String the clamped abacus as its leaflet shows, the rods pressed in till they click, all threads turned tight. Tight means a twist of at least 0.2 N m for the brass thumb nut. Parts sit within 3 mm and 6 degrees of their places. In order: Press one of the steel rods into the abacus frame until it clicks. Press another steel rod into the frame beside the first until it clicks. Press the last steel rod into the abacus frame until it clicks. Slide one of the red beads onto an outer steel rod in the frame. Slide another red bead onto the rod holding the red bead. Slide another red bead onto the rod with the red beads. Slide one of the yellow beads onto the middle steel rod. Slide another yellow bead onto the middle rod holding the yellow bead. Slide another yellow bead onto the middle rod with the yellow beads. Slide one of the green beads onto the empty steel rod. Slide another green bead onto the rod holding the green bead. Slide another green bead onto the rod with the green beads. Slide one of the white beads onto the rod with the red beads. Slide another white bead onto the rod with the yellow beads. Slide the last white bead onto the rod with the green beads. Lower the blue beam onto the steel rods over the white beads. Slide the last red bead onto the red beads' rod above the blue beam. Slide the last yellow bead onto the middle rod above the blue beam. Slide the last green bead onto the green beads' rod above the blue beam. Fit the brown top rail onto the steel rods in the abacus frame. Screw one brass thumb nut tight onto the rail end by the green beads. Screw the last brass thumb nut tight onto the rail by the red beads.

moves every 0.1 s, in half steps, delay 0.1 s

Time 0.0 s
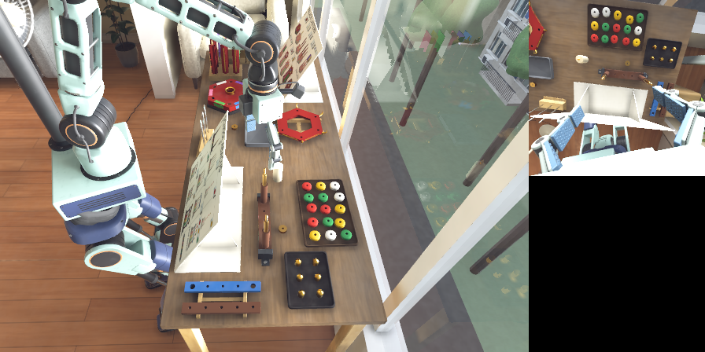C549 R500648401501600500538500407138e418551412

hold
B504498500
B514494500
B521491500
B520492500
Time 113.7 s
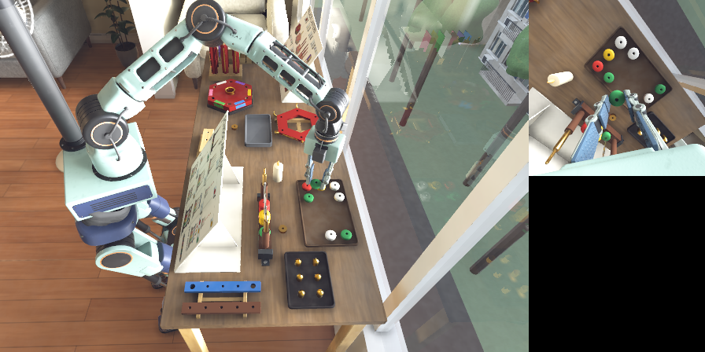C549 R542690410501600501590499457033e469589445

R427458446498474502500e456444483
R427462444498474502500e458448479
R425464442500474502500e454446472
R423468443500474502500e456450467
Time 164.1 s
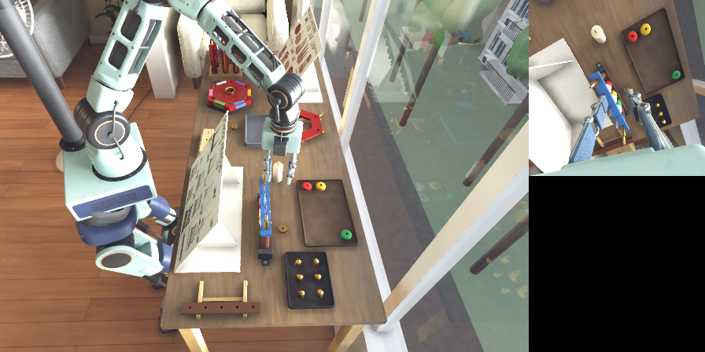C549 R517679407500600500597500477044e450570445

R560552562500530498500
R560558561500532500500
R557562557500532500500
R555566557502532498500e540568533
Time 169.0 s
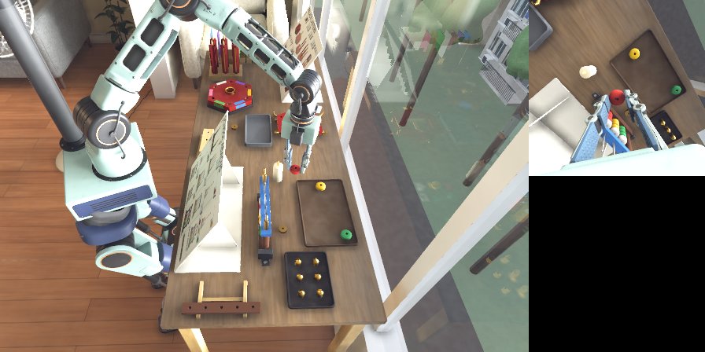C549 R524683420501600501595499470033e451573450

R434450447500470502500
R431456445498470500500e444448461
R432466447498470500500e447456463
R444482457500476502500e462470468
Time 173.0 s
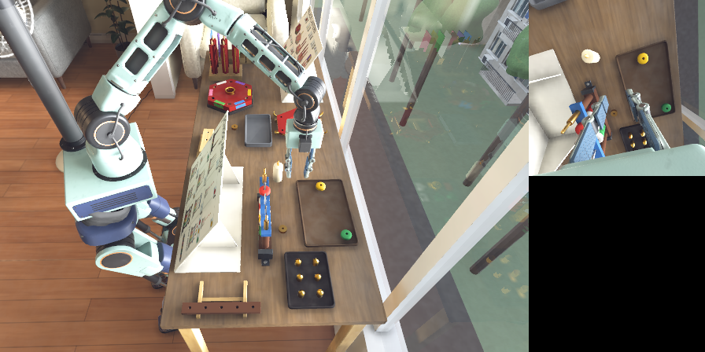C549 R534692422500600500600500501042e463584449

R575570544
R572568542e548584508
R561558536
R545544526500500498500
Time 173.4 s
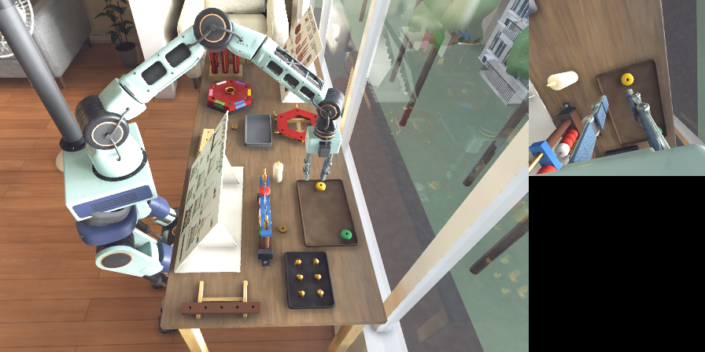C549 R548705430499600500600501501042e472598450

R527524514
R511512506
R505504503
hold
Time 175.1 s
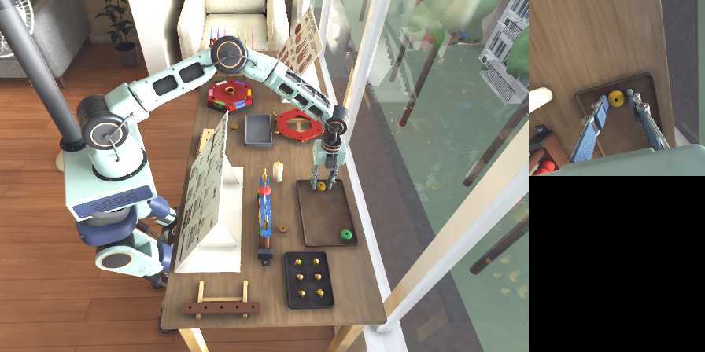C549 R555721434500600500600500501042e479612449

hold
hold
hold
hold
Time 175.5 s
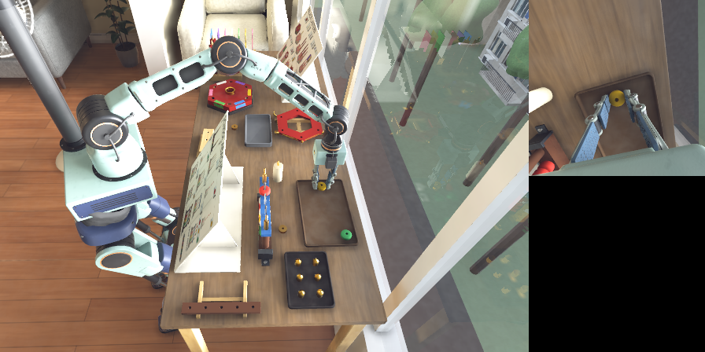C549 R555721434500600500600500501033e479612449

R500484500
R498462500
R493434497e485460505
R488416490e476446502
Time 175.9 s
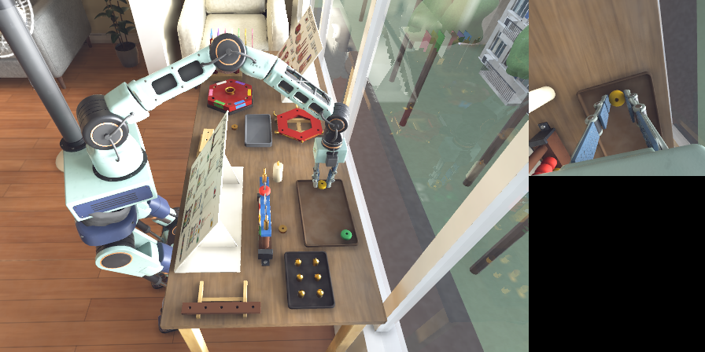C549 R555717434501600500600499501033e478609449

R476408478e469434499
R460416469e463430496
R448426458e458428493
R438436450500500502500e455430490
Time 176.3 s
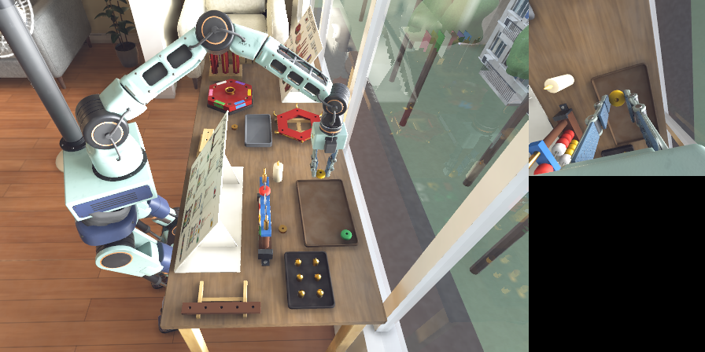C549 R548696428501600500600499501033e468591449

R434444447e455432486
R431452445e454438482
R428456440e454440480
R426462440e453444478
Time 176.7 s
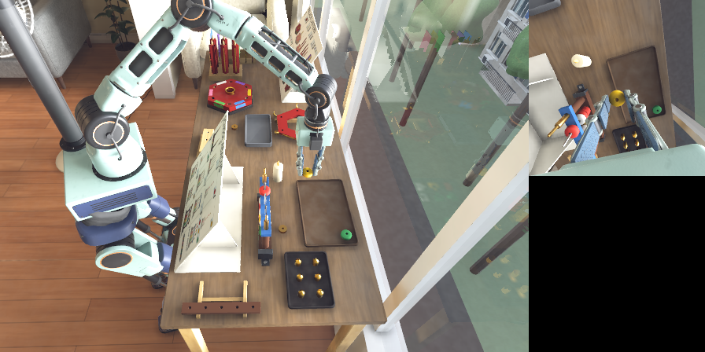C549 R533685417501600501600499501033e458576445

R424466438500500502500e453448474
R424470438e452452472
R424474440e452456472
R426476440e454462472
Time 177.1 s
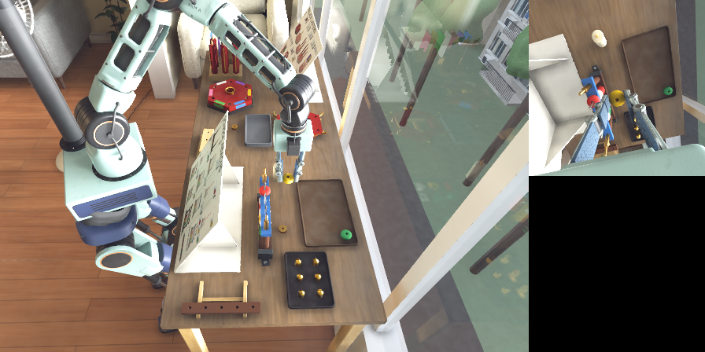C549 R516678403501600501600499501033e446565438

R441482454e463472476
R457488465500500500500e474480482
R478496480e488490490
R490498492
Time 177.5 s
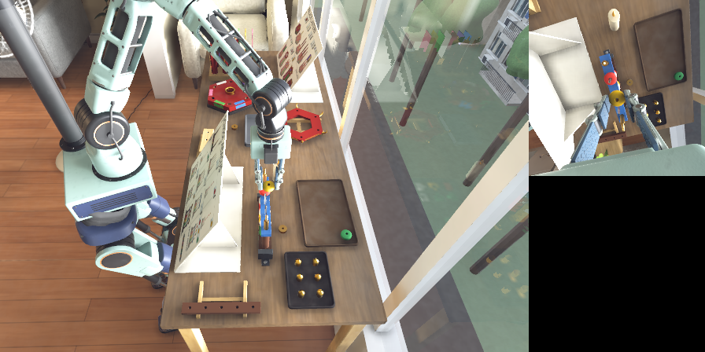C549 R505675394501600502600499501033e441560434

hold
hold
hold
hold
hold
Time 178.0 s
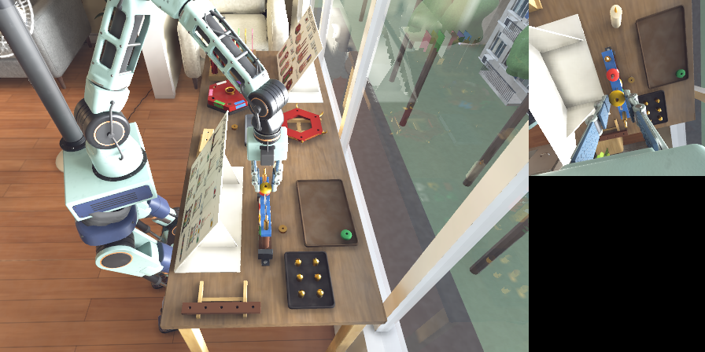C549 R503674393501600501600499501033e440560433

R500512500
R502522500
R502524500
R500522500
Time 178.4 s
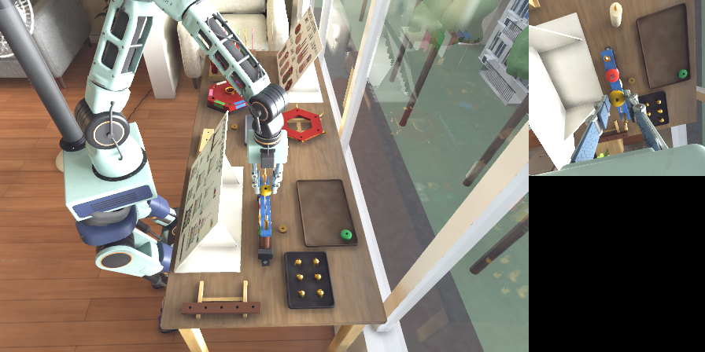C549 R504678393501600501600499501033e442561434

R500526500
R500534500
R500544500
R500548500e530522507
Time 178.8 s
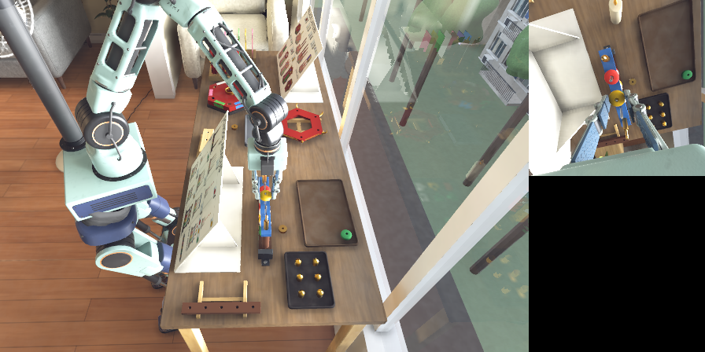C549 R504684393501600501600499501033e445562434

R500534500500500500500
R500514500500500500510
R500504500500500500509
hold
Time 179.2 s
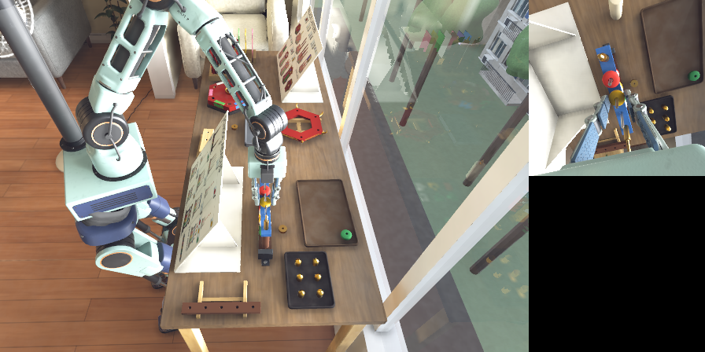C549 R504690393501600501600499501039e450566435

hold
hold
hold
R500482500
R500462500
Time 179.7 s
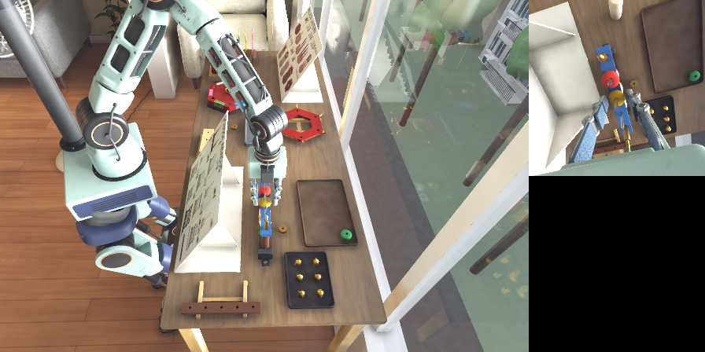C549 R504689394501600501600499501042e449565435

R506442499
R518432499
R546458494
R574492491e554536507
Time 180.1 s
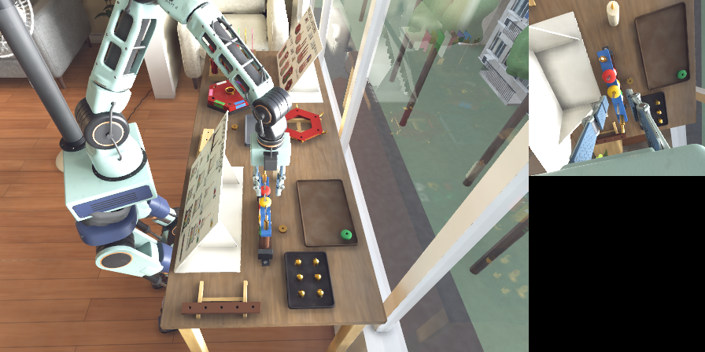C549 R507677393501600501600499501042e444562434

R589522488e578556506
R591538488
R593548486
R591554486
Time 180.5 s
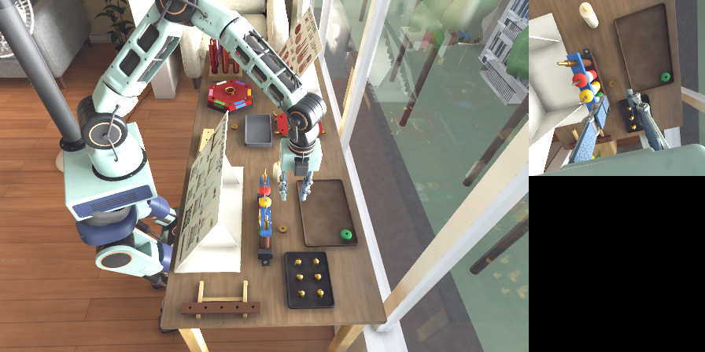C549 R529683390500600501600500501042e463576433

R587556489500500498500
R587558489e565582478
R587560487e561586475
R587562487
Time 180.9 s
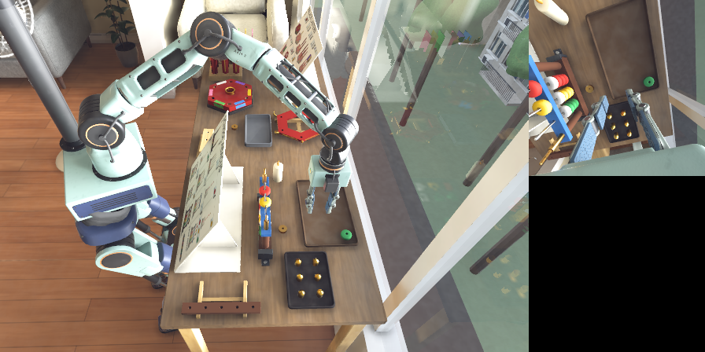C549 R545694387499600501600501501042e474589429

R585562489
R583560489
R569552490
R547536492
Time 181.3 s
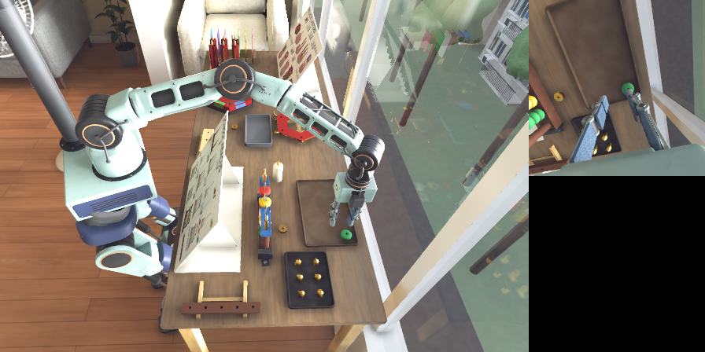C549 R565708384499600500600501501042e487616417

R528520497
R514510500500500498500
hold
hold
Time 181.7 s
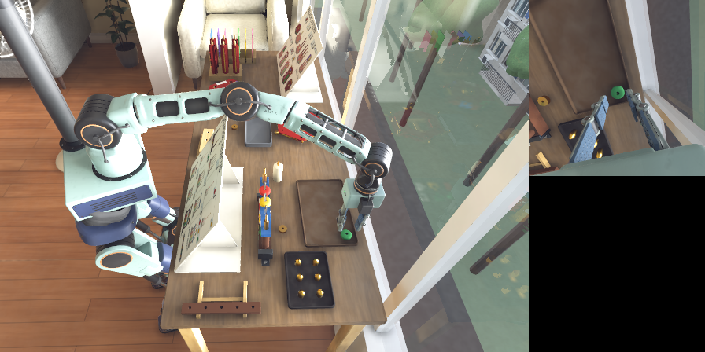C549 R569711384500600500600500501042e489622413

hold
hold
hold
R500512498
R502526498
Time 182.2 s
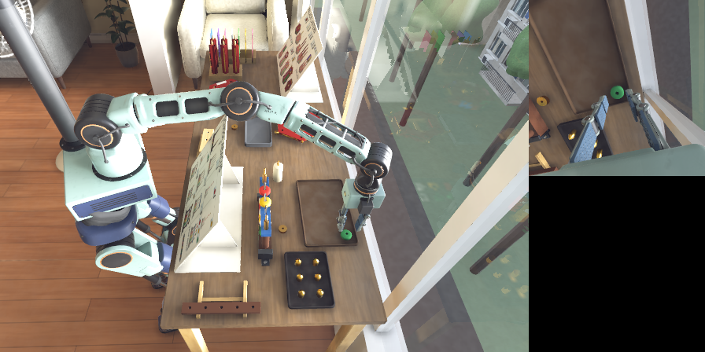C549 R569711384500600500600500501042e489622413

R502540498
R500542500
R500530500
R500514500
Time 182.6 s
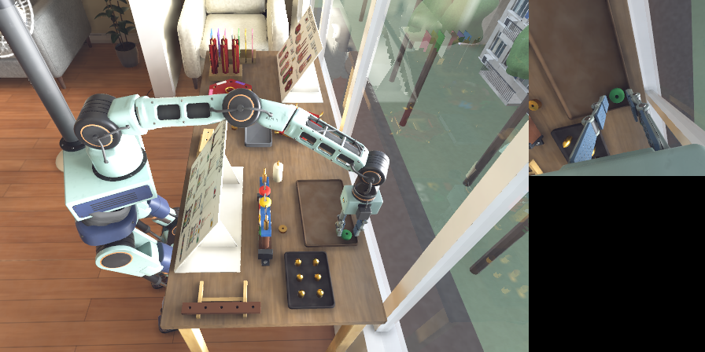C549 R569719383500600500600500501042e489627412

hold
hold
R500500502
R500500500500500500486
R500500500
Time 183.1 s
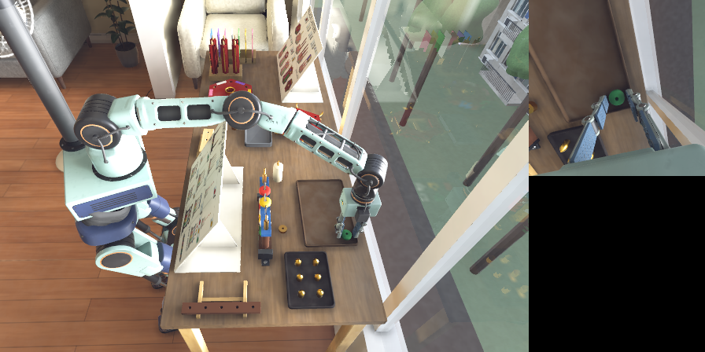C549 R569720383500600500600500501042e489627412

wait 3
R500500500500500500494
hold
hold
R500484500
